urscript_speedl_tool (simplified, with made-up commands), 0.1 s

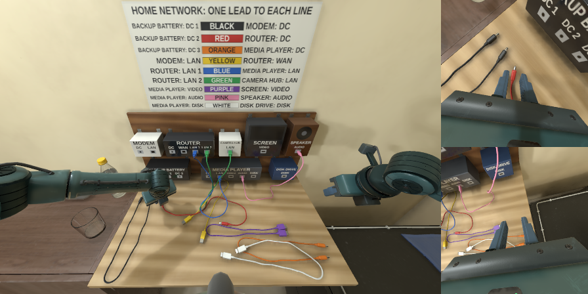R 343 374 306, 0 87 50, 100 0 0, 30. L -254 546 413, -29 89 36, 81 3 59, 24. Base. Head 0 34. Camera 590, 0 56 83, 100 0 0

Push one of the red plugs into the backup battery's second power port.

right: speedl(in_tool([0.000, 0.000, 0.000, 0.00, 0.00, 0.00]), a=5)
right: rq_move(186)
left: speedl(in_tool([-0.024, -0.004, 0.047, -0.02, 0.04, -0.02]), a=5)
left: rq_move(204)
set_base([0.000, 0.000, 0.00])
set_head([0.00, 0.00])
